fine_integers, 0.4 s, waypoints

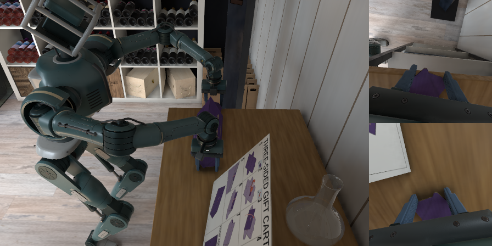R 567 -157 17, 4 -4 -100, -100 -4 -4, 58. L 558 250 18, 4 3 -100, 100 1 4, 59. Base. Camera 608 -882 834, -13 76 -64, 99 16 -1
56687,-15674,1714,-22580,21794,-899,5799,55766,24962,1790,22070,22262,852,5877,0,0,0

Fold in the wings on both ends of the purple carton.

56614,-15506,2192,-22316,20472,-2498,5629,55668,24819,2133,21854,21028,2424,5664,5,-11,0
